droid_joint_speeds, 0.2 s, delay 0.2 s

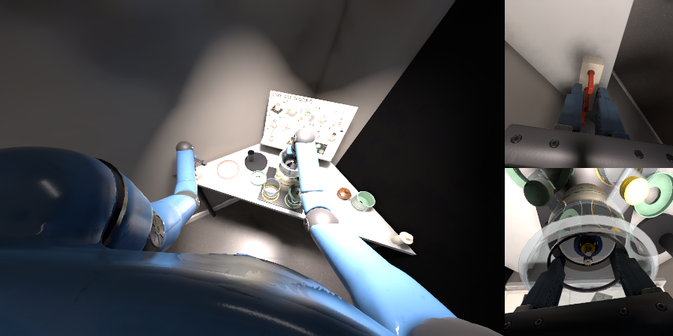R joints -21 35 71 -2 -94 10, 641 -12 1020, 20 4 -98, -18 98 0, 70. L joints 34 24 62 -7 -81 55, 493 533 874, 1 16 -99, -100 3 0, 21. Torso joints 801. Base. Camera 97 23 1715, 53 18 -83, 32 -95 0

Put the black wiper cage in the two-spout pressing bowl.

[0.00, -0.01, 0.03, 0.00, -0.02, 0.00, 0.36, 0.00, -0.01, 0.02, 0.00, -0.01, 0.00, 1.00, 0.000, 0.000, 0.000, 0.00]
